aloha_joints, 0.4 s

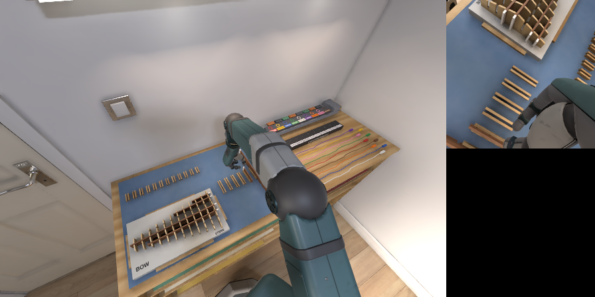R joints -66 52 63 67 -91, 335 543 931, 55 -25 -80, -75 29 -60, 4, tips 15 33 124, 16 61 125, 7 44 74. Torso joints 613. Base. Head 52 49. Camera -11 234 1562, 41 52 -75, 78 -62 0
[-1.158, 0.900, 1.098, 1.169, -1.595, 0.04, 0.015, 0.033, 0.124, 0.016, 0.061, 0.125, 0.007, 0.044, 0.074, 0.613, 0.000, 0.000, 0.000, 0.900, 0.849]

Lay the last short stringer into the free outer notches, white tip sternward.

[-1.110, 1.007, 0.966, 1.225, -1.812, 0.04, 0.015, 0.034, 0.124, 0.016, 0.061, 0.125, 0.006, 0.043, 0.074, 0.613, 0.000, 0.000, 0.000, 0.899, 0.849]
